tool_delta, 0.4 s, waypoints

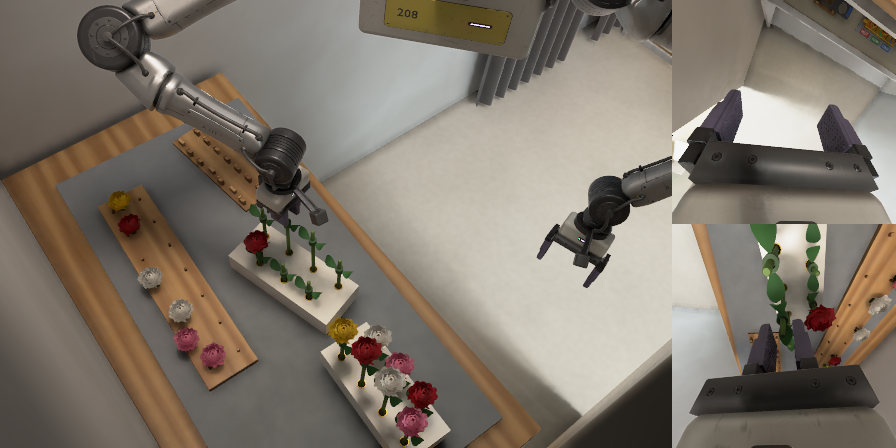R -77 1075 711, 0 100 0, -60 0 -80, 23. L 494 1175 655, -21 94 -27, -79 0 61, 94. Base. Camera 2131, 2 84 54, 100 -2 0

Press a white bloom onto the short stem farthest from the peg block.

R474565487500500500538 L500500500 B500500500
